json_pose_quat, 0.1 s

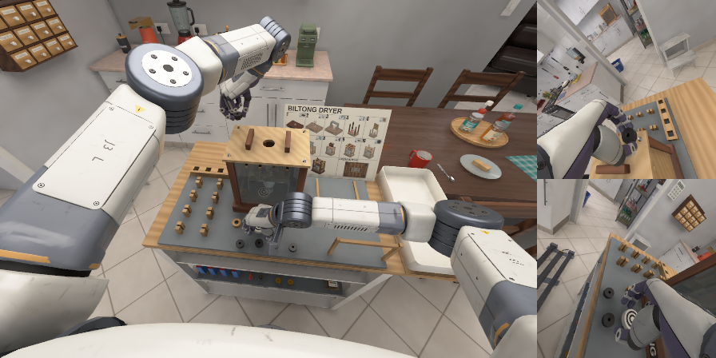R 405 69 87, 0 0 -100, 34 94 0, 39, tips 15 19 124, 24 74 125, 7 74 125, -10 40 66, -21 39 59. L 675 163 344, 0 0 -100, 34 -94 0, 20, tips 16 -29 124, 23 -64 125, 6 -64 125, -10 -43 56, -22 -42 51. Base. Head 6 50. Camera 127 7 691, 64 7 -76, 11 -99 0
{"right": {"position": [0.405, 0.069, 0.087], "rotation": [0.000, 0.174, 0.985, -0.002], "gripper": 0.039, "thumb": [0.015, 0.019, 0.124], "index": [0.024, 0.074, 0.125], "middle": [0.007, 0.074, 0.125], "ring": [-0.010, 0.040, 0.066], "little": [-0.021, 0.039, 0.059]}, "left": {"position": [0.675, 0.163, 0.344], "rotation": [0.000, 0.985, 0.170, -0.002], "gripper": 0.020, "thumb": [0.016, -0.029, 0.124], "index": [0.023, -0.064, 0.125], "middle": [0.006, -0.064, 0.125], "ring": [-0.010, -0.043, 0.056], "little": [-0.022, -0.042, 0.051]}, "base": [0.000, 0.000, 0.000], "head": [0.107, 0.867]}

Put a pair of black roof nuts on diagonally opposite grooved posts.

{"right": {"position": [0.400, 0.069, 0.074], "rotation": [0.001, 0.174, 0.985, -0.001], "gripper": 0.040, "middle": [0.007, 0.073, 0.125], "little": [-0.021, 0.039, 0.060]}, "left": {"position": [0.675, 0.164, 0.344], "rotation": [-0.001, 0.985, 0.170, 0.001], "gripper": 0.005, "thumb": [0.018, -0.047, 0.118], "index": [0.021, -0.053, 0.122], "middle": [0.006, -0.056, 0.122], "ring": [-0.010, -0.044, 0.055]}}
